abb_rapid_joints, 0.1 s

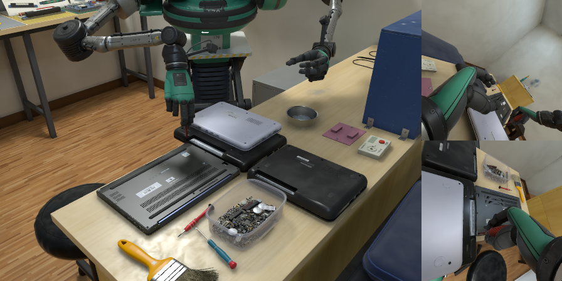R joints 58 50 -65 126 39 -86 60, 435 -119 96, -13 -6 -99, 98 11 -14, 10, tips 16 33 124, 24 58 125, 6 57 125, -10 43 56, -22 42 51. L joints -66 59 31 138 41 22 95, 363 211 207, 37 -93 -2, -93 -36 -3, 42, tips 15 -18 124, 23 -75 126, 6 -75 125, -10 -40 66, -21 -39 60. Torso joints 228. Base. Camera 1373 -137 584, -85 8 -51, 11 99 -2
T_ROB_R: MoveAbsJ [58.1,50.2,-65.2,126.4,39.0,-86.3,60.4], vmax, fine, tool0;
T_ROB_R: g_MoveTo 9.5;
T_ROB_R: Set_thumb [16.0,32.7,124.2];
T_ROB_R: Set_index [24.2,57.9,125.4];
T_ROB_R: Set_middle [6.4,56.5,124.8];
T_ROB_R: Set_ring [-9.8,43.5,55.8];
T_ROB_R: Set_little [-21.6,42.3,50.5];
T_ROB_L: MoveAbsJ [-66.3,58.5,31.5,137.6,41.0,22.2,94.9], vmax, fine, tool0;
T_ROB_L: g_MoveTo 41.8;
T_ROB_L: Set_thumb [14.5,-18.1,124.5];
T_ROB_L: Set_index [23.2,-74.8,125.6];
T_ROB_L: Set_middle [5.9,-74.9,125.4];
T_ROB_L: Set_ring [-10.2,-40.4,66.1];
T_ROB_L: Set_little [-21.4,-38.8,59.6];
Set_torso [227.6];
Set_base [0.0,0.0,0.0];

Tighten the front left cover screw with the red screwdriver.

T_ROB_R: MoveAbsJ [60.4,55.6,-66.1,124.9,51.2,-71.2,31.9], vmax, fine, tool0;
T_ROB_R: g_MoveTo 0.6;
T_ROB_R: Set_thumb [18.3,49.7,118.2];
T_ROB_R: Set_index [21.7,47.4,121.5];
T_ROB_R: Set_middle [5.5,52.4,123.7];
T_ROB_R: Set_ring [-9.9,43.6,55.7];
T_ROB_R: Set_little [-21.2,42.4,50.5];
T_ROB_L: MoveAbsJ [-66.2,58.6,31.4,137.5,41.0,22.2,94.9], vmax, fine, tool0;
T_ROB_L: g_MoveTo 42.0;
T_ROB_L: Set_thumb [14.6,-18.2,124.5];
T_ROB_L: Set_index [23.2,-74.9,125.5];
T_ROB_L: Set_middle [5.9,-75.0,125.4];
T_ROB_L: Set_ring [-10.2,-40.5,65.6];
T_ROB_L: Set_little [-21.1,-38.8,59.6];
